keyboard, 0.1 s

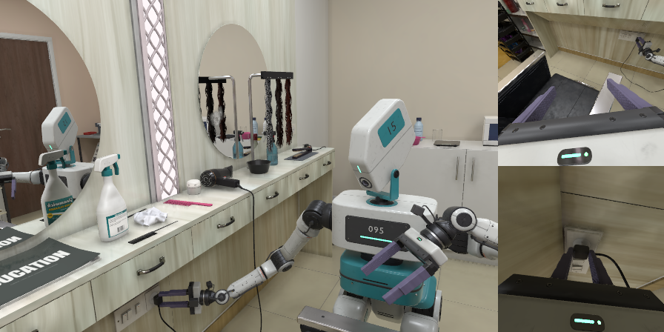R -411 865 1413, -100 0 0, 0 100 0, 39. L 305 498 848, -79 61 -5, -7 0 100, 128. Base. Camera 1332, -1 21 98, 100 5 0

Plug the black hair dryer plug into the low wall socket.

R> x10
